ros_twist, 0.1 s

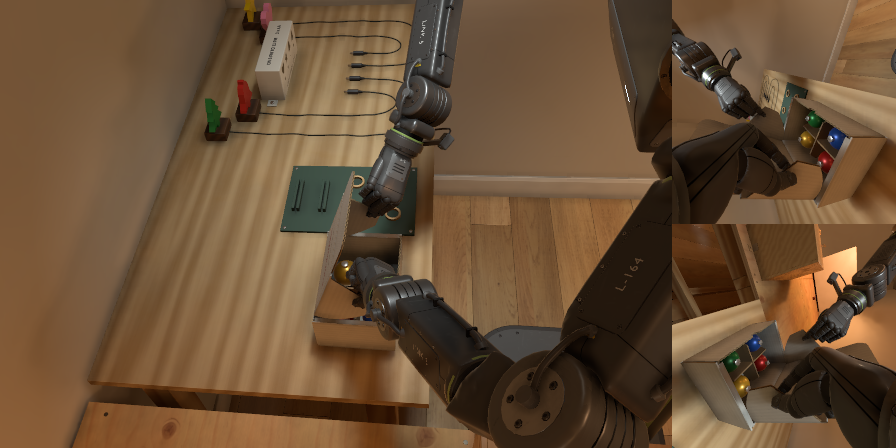R 447 -27 160, 56 2 -83, -5 100 0, 0, tips 13 35 105, 14 46 105, 5 38 53, -8 34 48, -18 35 43. L 450 152 160, 56 -4 -83, 8 100 0, 0, tips 12 -34 104, 14 -45 105, 5 -38 53, -9 -35 47, -18 -35 43. Base. Camera 344 646 983, 15 -61 -78, -99 -12 -10

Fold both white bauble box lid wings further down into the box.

right_twist: {linear: {x: -0.001, y: 0.026, z: -0.005}, angular: {x: 0.00, y: 0.00, z: -0.15}}
right_gripper: {position: 0.000}
right_thumb: {thumb_x: 0.000, thumb_y: 0.000, thumb_z: 0.000}
right_index: {index_x: 0.000, index_y: 0.000, index_z: 0.000}
right_middle: {middle_x: 0.000, middle_y: 0.000, middle_z: 0.000}
right_ring: {ring_x: 0.000, ring_y: 0.000, ring_z: 0.000}
right_little: {little_x: 0.000, little_y: 0.000, little_z: 0.000}
left_twist: {linear: {x: 0.001, y: -0.023, z: -0.004}, angular: {x: 0.00, y: 0.00, z: 0.15}}
left_gripper: {position: 0.000}
left_thumb: {thumb_x: 0.000, thumb_y: 0.000, thumb_z: 0.000}
left_index: {index_x: 0.000, index_y: 0.000, index_z: 0.000}
left_middle: {middle_x: 0.000, middle_y: 0.000, middle_z: 0.000}
left_ring: {ring_x: 0.000, ring_y: 0.000, ring_z: 0.000}
left_little: {little_x: 0.000, little_y: 0.000, little_z: 0.000}
cmd_vel: {linear: {x: 0.000, y: 0.000}, angular: {z: 0.00}}
